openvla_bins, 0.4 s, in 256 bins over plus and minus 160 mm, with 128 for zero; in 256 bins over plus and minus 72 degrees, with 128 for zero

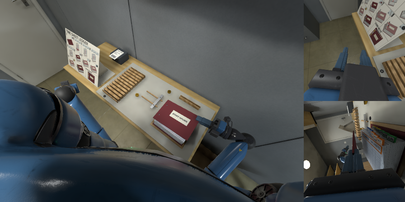R 255 100 627, -82 -40 40, 11 57 81, 4. L -484 -83 672, -50 -26 82, 85 -31 42, 36. Base. Head 17 60. Camera 741, 0 -50 -86

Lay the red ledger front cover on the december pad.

128 135 139 128 128 128 0 128 128 128 128 128 128 99 128 128 128 128 128
